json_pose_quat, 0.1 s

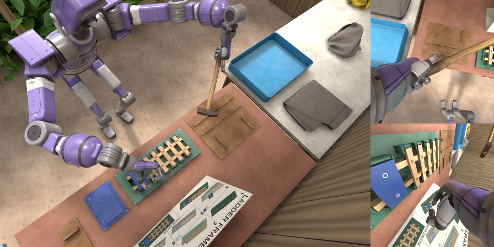R 771 -223 909, 78 -29 -55, 21 96 -21, 5, tips 18 33 107, 18 61 108, 6 43 74, -10 40 66. L 576 332 1014, -47 -55 -69, -67 -29 68, 0, tips 64 -97 78, 22 -39 64, 5 -41 52, -12 -40 46. Base. Camera 896 -287 1770, -23 36 -90, 75 66 8
{"right": {"position": [0.771, -0.223, 0.909], "rotation": [0.451, 0.048, 0.880, -0.141], "gripper": 0.005, "thumb": [0.018, 0.033, 0.107], "index": [0.018, 0.061, 0.108], "middle": [0.006, 0.043, 0.074], "ring": [-0.010, 0.040, 0.066]}, "left": {"position": [0.576, 0.332, 1.014], "rotation": [0.385, 0.801, -0.453, -0.075], "gripper": 0.000, "thumb": [0.064, -0.097, 0.078], "index": [0.022, -0.039, 0.064], "middle": [0.005, -0.041, 0.052], "ring": [-0.012, -0.040, 0.046]}, "base": [0.000, 0.000, 0.000]}

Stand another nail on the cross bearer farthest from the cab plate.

{"right": {"position": [0.742, -0.266, 0.910], "rotation": [0.452, 0.062, 0.878, -0.144], "gripper": 0.004, "middle": [0.006, 0.044, 0.074]}, "left": {"position": [0.576, 0.332, 1.015], "rotation": [0.388, 0.799, -0.456, -0.067], "thumb": [0.064, -0.096, 0.080], "index": [0.022, -0.039, 0.058], "middle": [0.005, -0.045, 0.052], "ring": [-0.012, -0.042, 0.046]}}
